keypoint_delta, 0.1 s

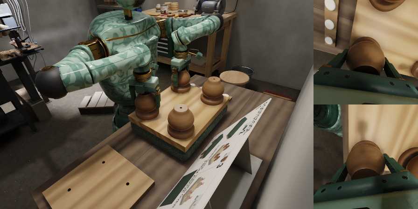R -75 439 625, 0 100 0, 94 0 -34, 97. L 93 440 818, 1 100 0, -59 0 -81, 97. Base. Camera 568, -4 58 81, 100 7 0

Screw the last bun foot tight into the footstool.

R500500500536499537463499460 L499499503473501546527501452 B500500500
